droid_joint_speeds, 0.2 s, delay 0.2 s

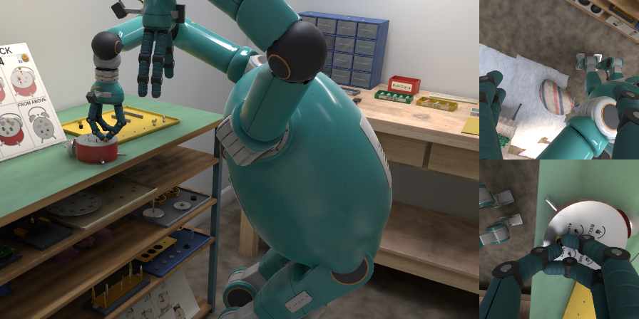R joints 137 51 -88 101 109 -84 88, 482 -36 72, 1 1 -100, 98 -19 1, 0, tips 0 -5 142, 12 10 144, -12 -11 126. L joints 78 145 -8 107 -31 115 -63, 248 362 328, 0 0 -100, 0 -100 0, 126, tips 0 75 145, 12 -74 147, -12 -74 147. Torso joints 328. Base. Camera 14 1334 559, 8 -93 -36, -99 -11 6

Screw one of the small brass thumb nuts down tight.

[0.01, 0.00, 0.00, 0.00, 0.00, 0.00, 0.10, 1.00, 0.000, 0.000, 0.000, 0.000, 0.000, 0.000, 0.000, 0.000, 0.000, 0.00, 0.00, 0.00, 0.00, 0.00, 0.00, 0.00, 0.00, 0.000, 0.000, 0.000, 0.000, 0.000, 0.000, 0.000, 0.000, 0.000, 0.000, 0.000, 0.000, 0.00]
